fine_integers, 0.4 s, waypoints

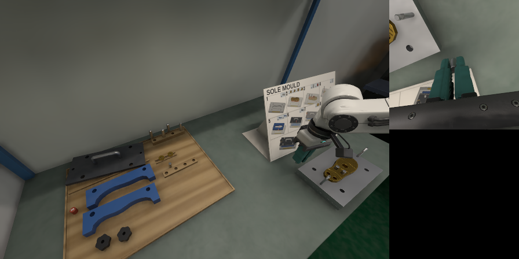R 575 -343 105, 0 1 -100, 34 94 1, 10. Base. Head -35 42. Camera 511 147 539, 61 -42 -67, -57 -82 0
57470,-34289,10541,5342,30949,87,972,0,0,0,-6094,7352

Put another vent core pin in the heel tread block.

49258,-41394,10458,5695,30902,31,0,4,1,-1,-6071,7353
